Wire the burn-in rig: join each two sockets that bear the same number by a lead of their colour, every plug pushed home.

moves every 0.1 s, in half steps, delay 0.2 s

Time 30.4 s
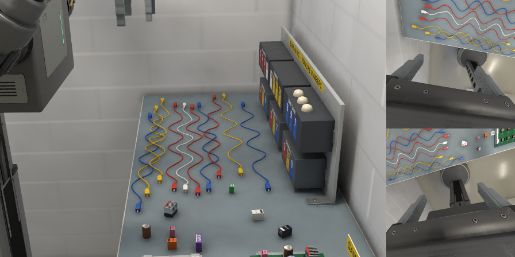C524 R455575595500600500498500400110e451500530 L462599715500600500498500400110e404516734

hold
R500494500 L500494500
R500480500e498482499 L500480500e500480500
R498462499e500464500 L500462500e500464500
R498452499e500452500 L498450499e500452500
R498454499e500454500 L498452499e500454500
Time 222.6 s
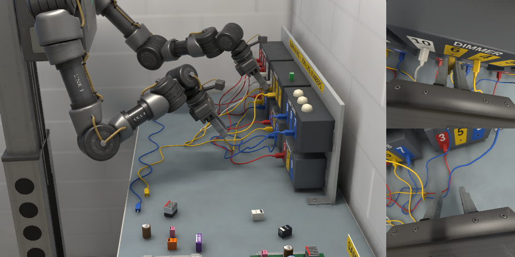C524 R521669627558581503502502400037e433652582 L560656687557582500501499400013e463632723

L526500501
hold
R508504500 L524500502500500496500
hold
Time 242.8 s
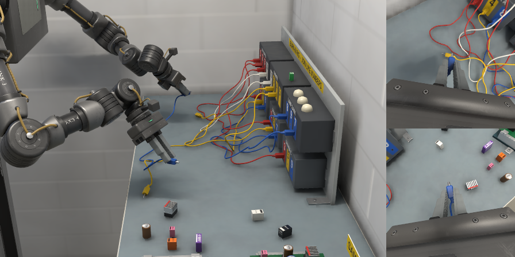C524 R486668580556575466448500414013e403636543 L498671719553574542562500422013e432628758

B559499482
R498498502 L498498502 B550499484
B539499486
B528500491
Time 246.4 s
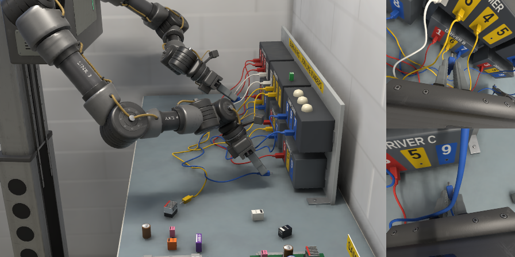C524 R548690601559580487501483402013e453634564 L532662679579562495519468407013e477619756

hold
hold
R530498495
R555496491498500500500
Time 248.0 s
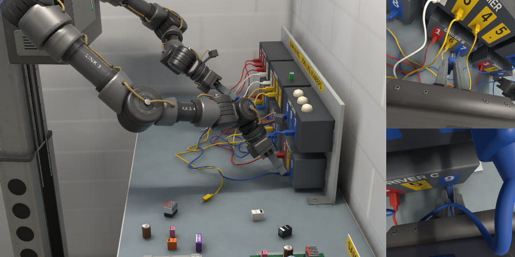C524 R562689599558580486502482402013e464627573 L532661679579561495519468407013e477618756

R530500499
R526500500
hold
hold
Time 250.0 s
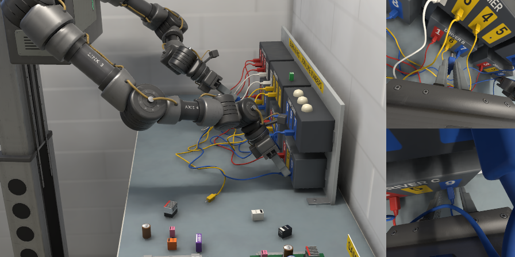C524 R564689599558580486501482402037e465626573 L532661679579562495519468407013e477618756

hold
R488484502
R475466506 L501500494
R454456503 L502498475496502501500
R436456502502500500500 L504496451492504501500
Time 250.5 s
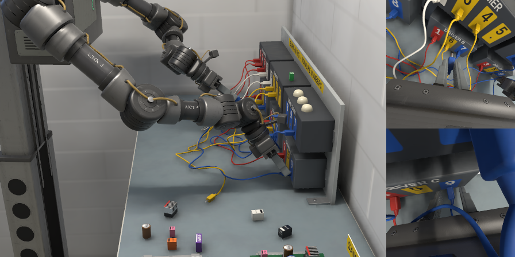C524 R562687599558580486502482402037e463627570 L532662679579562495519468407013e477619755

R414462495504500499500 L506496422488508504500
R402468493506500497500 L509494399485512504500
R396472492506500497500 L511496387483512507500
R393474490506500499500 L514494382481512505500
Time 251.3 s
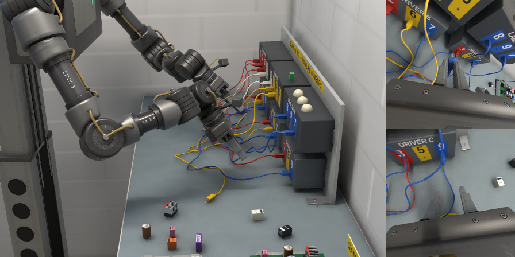C524 R528673598560579491502487401037e434644558 L537660644572564473510452413013e464640725

R465490473506500499500 L537482389483516507500
R467490473506500499500 L538482391483516507500
R472490478 L532482406485514504500
R479492483502500500500 L525484429486510504500e519472442
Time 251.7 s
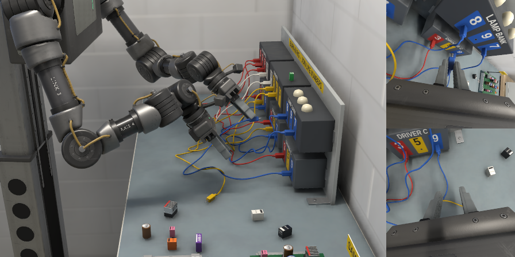C524 R519671593561579494502491400037e422650564 L544657622566563459505442418013e464639704

R489494492 L514490459e516480471
hold
hold
R500500500
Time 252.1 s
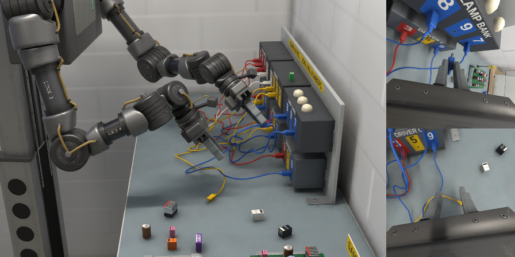C524 R515669590561579496502493400037e418653570 L548655610561562451502437423013e466635696

hold
hold
L529502506500502502500
L554502510
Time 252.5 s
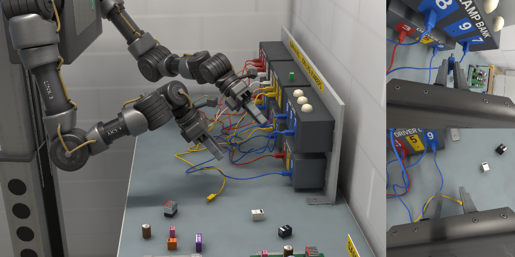C524 R515669590561579495502493400037e418652569 L548655610561562451502437423013e466635696

L558502509498502502500
L541504506
L527500504
L521496503
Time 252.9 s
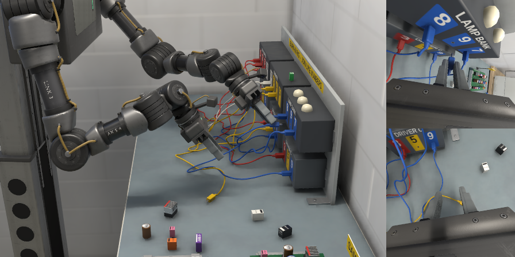C524 R516669590561579495502493400037e418652569 L557656611560562450502436423013e471630694

L518498501
L518500501
L512498498
hold
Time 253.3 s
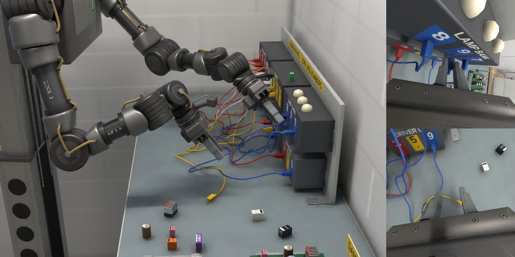C524 R515669590561579495502493400037e418652569 L561656612560562450502436423013e473627693

hold
L518498499
L526498498
L528498498
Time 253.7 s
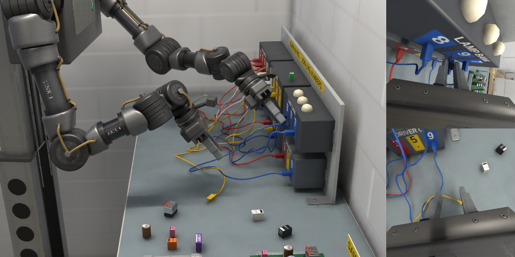C524 R515669590561579495502493400037e418652569 L562656612560563450502437423013e474627692

L524500498
hold
R506504497500500500500 L524498498
hold
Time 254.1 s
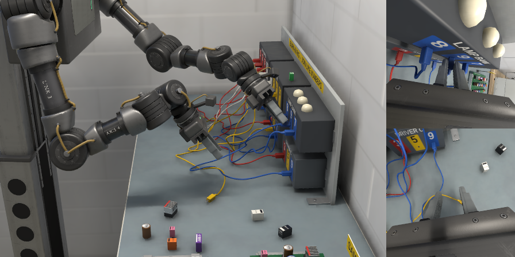C524 R515669590561579495502493400037e418652569 L563656612559563449501437422013e475625691

R506504499
hold
hold
hold
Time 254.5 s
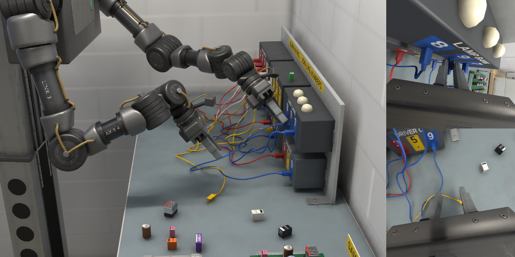C524 R514669590562579495502493400037e417652568 L563656612558564449501437422013e475625691

L514498498497498496500
L504498497497498496524
L502498498
hold
hold
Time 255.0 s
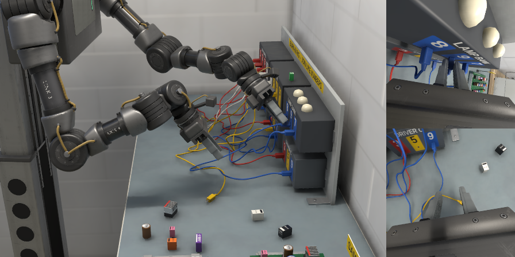C524 R516669590561579495502493400037e418652568 L563656612559563450502437423013e474626692

hold
hold
hold
hold
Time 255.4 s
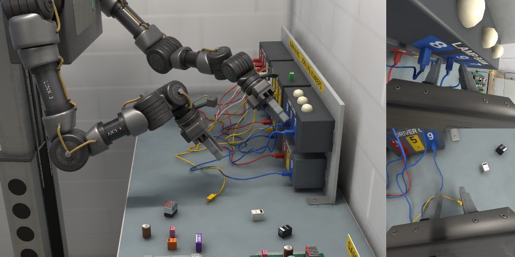C524 R515669590561579495502493400037e418652568 L563655611560562449501436423037e474626692

hold
hold
L485486510
L473474520
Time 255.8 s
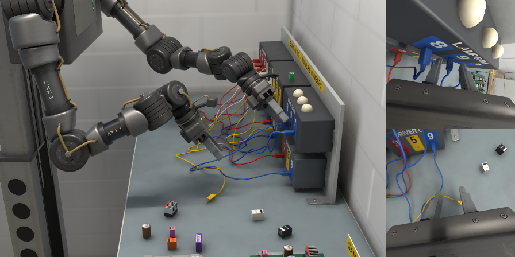C524 R515669590561579495502493400037e418652568 L563655611560562449501436423037e474626692

R500498500500500502500 L457474523500498498500
R500496500501500506500 L446482517501496494500e471536533
R500496500499500508500e518510588 L433498511501492492500e466542540
R498498500500502510500e522506590 L428506505500492490500e466538542
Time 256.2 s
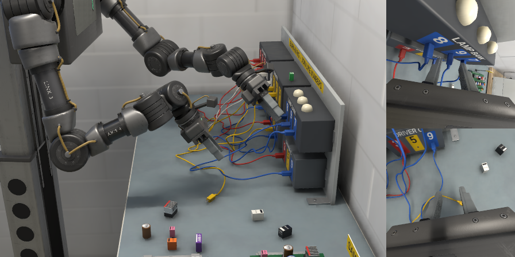C524 R516669590561579496502493400037e418653574 L557651615561562450501436423037e470633697

R498498500 L448510502499494494500
R498500500501500504500
hold
hold
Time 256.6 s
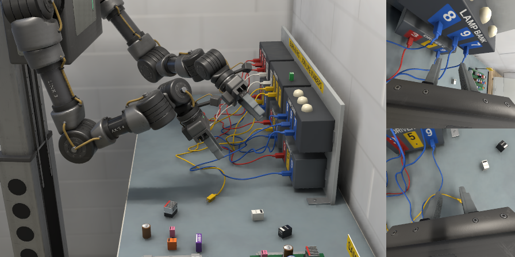C524 R515669590556582495502493400037e421654587 L545652616566558453501436423037e465638703

hold
B496500501
B484500506
B468500512
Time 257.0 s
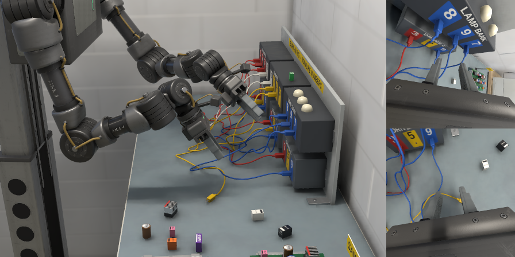C524 R515669590556583496503493400037e420654588 L546652616566558453501436423037e464638703

B454499519
L484488502 B446499522
R491492505 B444499522
B450499518
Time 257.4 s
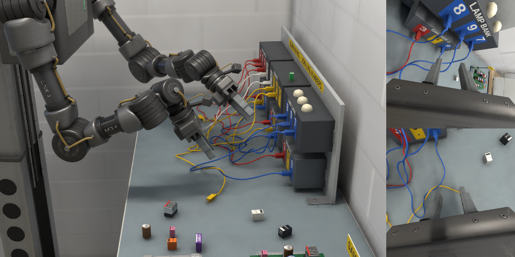C524 R504669595556583498506493400037e407654591 L534652622568558455504436423037e446638708

R504502498 B463499514
B479500508
hold
hold
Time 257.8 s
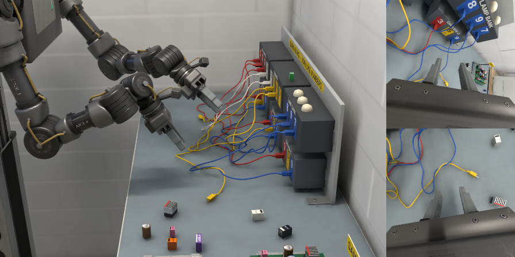C524 R487668603557582500511493401037e393654593 L515651632570558459508436424037e427638712

hold
hold
hold
hold
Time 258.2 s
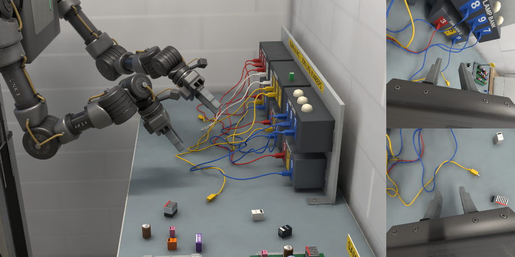C524 R488669603556583501511493401037e394654593 L516652632570558459508436423037e428638712

hold
hold
hold
R500500500
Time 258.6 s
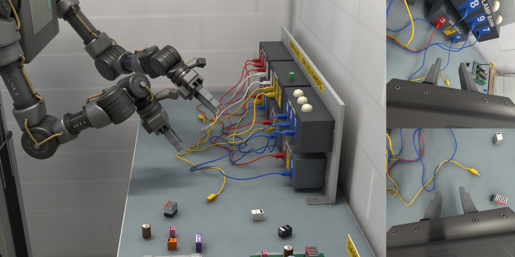C524 R487669603556583500511493401037e394654593 L515652632570558459508436423037e428638712

R500500498500502500500 L496500506502498500500
R504502494500512500500 L494508526506488500500
R511508487500522502500 L492516551510476501500
R515512481502530502500 L491522569514468501500
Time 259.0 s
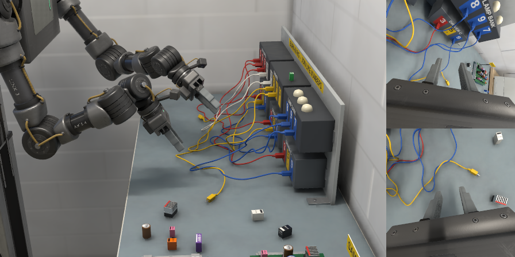C524 R488669603556583500510493401037e394654590 L515652632570559460509437423037e428638713

R517514479502532502500 L487524577516464503500
R517514479502534502500 L486528583518462503500
R517514479502536504500 L484528583518462505500
R517514479504536504500 L486526585516462505500
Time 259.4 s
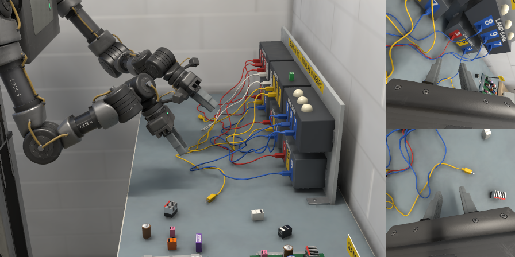C524 R491671599554584489489494401037e400650575 L513657646576562482527445421037e432635722

R519512479504536502500 L488526585517460507500
R518514477502534502500 L488526585517460509500
R516514477502534502500 L486526581517462509500
R517514479502536500500 L486528581515462511500
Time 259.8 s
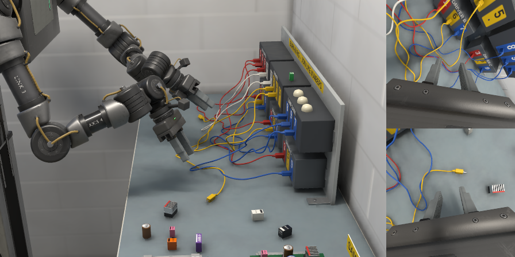C524 R494674595548585477464496407037e407647571 L510662663575566510550455426037e441627727

R517512481502538500500 L488528581513462511500
R517514483502538500500 L492528579511464513500
R515516485500540498500 L493530575509464515500
R515516487500540496500 L493530573505466516500
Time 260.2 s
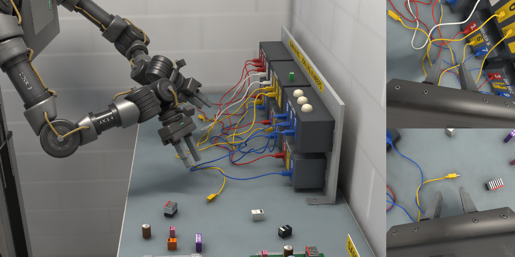C524 R498677590540586467441497419037e413643569 L507668680564568535570466438037e443624728

R515516487500542496500 L495530571503466516500
R513516487500542498500 L495530571501466516500
R515514487498542498500 L495530571501466516500
R515514487498540498500 L495530571501466516500
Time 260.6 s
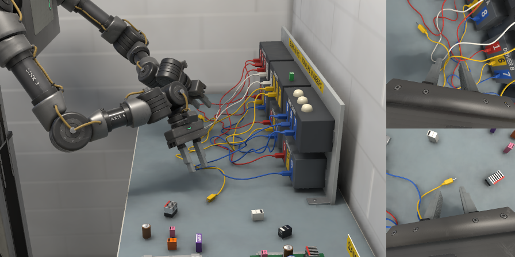C524 R501681587531585457421498439037e420639570 L506674694546573551586476456037e441627728

R515516487498540498500 L495530571499466516500
R513518487498540498500 L495530571497466516500
R515516487498542496500 L497528570497466514500
R513514487498542496500 L497530570497466514500
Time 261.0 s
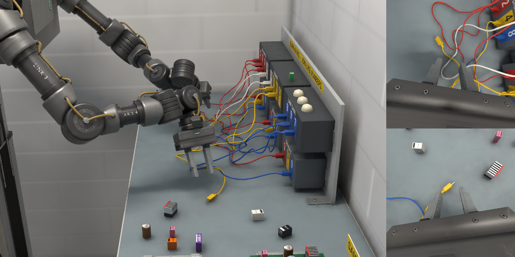C524 R504684584518584448406498465037e428635575 L505680709524577559597487478037e439629727

R513514487498540498500 L495530569495468514500
R511514489498534498500 L496524560495472512500
R509510491500526498500 L497518544497478508500
L500508522
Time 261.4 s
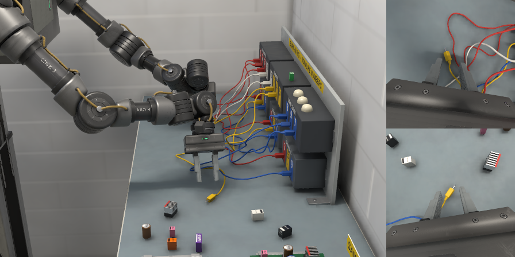C524 R507687582503583444400499493037e435629582 L504686723501581559600497501037e439629724

R502500498500504500500 L499502508500496500500
hold
hold
R500502500 L500500500500500502500
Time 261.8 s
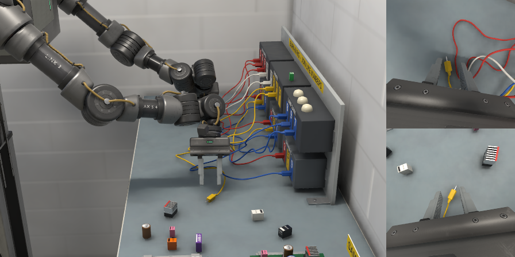C524 R508688581499583444400500502037e437628584 L504688727495581558600500509037e440628723

R500506500 L500506500499500508500
R500512498 L500512500499500514500
R502522498 L500522500499500518500
R502530498 L500528502499500518500
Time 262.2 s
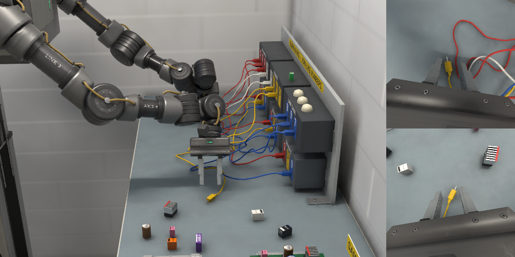C524 R508689581499583444400500502037e437628584 L504689728492581558600503509037e441627720

R502536500 L500532500499502512500
R500534500 L500534500498500506500
R500526500 L500528500
R500516500 L500518500
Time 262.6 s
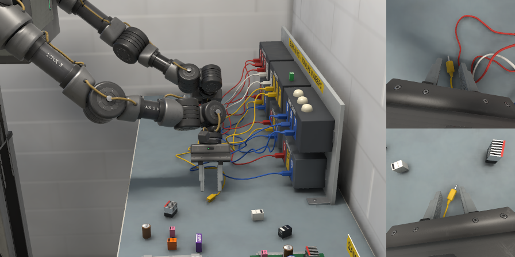C524 R508695580499583444400500502037e439627588 L504695728484580558599514509037e445621711

R500508500
hold
hold
R500500500500500500463 L500502500500502500463
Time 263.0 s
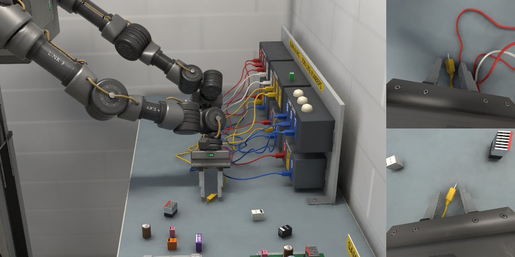C524 R508698580499583444400500501037e439626589 L504698728483580557599514509037e446619708

R500500500
hold
hold
hold
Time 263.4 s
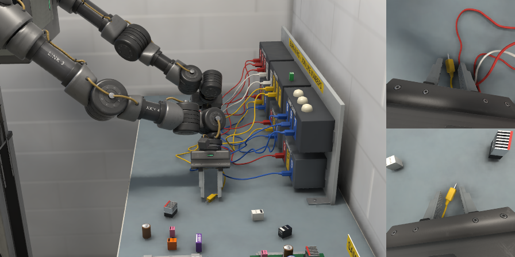C524 R508698580499583444400500501030e439626589 L504698728484580557599514509020e446620709

hold
hold
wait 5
R500480502 L500480500
R500460504500498500500 L500462500e486524533
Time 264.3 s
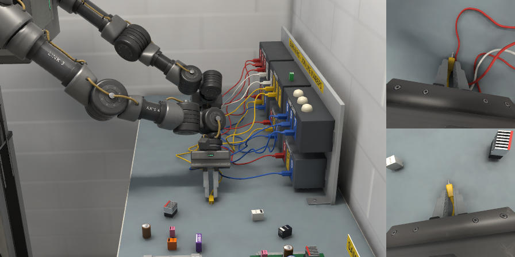C524 R508698580499583444400500502013e439626589 L504698728484580557599514508013e446620709

R500450506500492500500 L502452498500506500500e483528545
R496454504500486500500 L500454498502514500500e485524547
R496460504498478500500 L502462496502524500500
R498466504498470500500 L502472496504532500500
